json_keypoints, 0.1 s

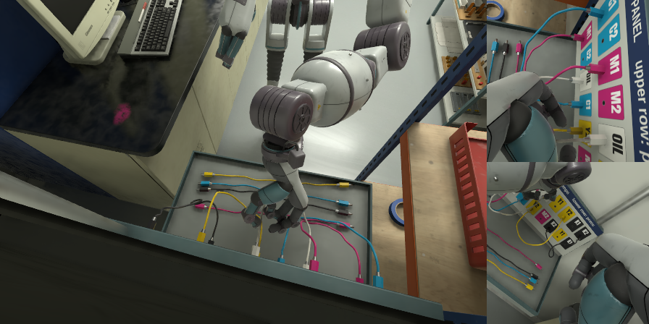R 518 -172 1131, 4 -31 -95, 99 -9 7, 17, tips 24 32 133, 25 84 135, 8 55 93. L 903 -48 1016, 65 -50 -57, 4 -72 69, 17, tips 24 -32 133, 26 -84 135, 9 -54 93. Base. Camera 1015 -30 1539, -45 -14 -88, -15 99 -7
{"right": {"points": [513.4, -134.7, 1245.1, 500.0, -170.2, 1129.8, 536.5, -173.5, 1132.4], "thumb": [23.8, 32.4, 133.2], "index": [25.5, 84.4, 135.3], "middle": [8.4, 54.7, 93.1]}, "left": {"points": [824.4, 12.3, 1083.8, 903.8, -60.9, 1028.4, 902.1, -34.2, 1003.0], "thumb": [24.0, -32.2, 133.2], "index": [25.6, -84.5, 135.2], "middle": [8.6, -54.4, 92.6]}, "base": [0.0, 0.0, 0.000]}

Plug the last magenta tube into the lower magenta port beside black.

{"right": {"points": [512.9, -134.2, 1245.2, 499.6, -169.8, 1129.9, 536.0, -173.0, 1132.5], "thumb": [23.9, 32.4, 133.2], "index": [25.5, 84.5, 135.2], "middle": [8.4, 54.8, 93.1]}, "left": {"points": [791.8, 19.6, 1098.1, 868.9, -56.5, 1043.3, 869.4, -29.0, 1018.4], "thumb": [24.2, -31.4, 133.9], "index": [24.9, -84.9, 135.2], "middle": [8.6, -54.3, 92.6]}}
